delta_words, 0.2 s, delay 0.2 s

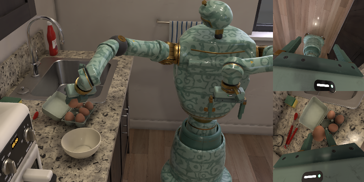R -259 638 1033, -44 76 47, 83 15 53, 43. L 363 677 984, 0 100 0, -100 0 8, 110. Camera 781, 0 50 87, 100 0 0

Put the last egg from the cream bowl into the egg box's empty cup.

R left 13 down 23 away 59 tipaway 18 ccw 2 tipleft 2 close 5 L right 0
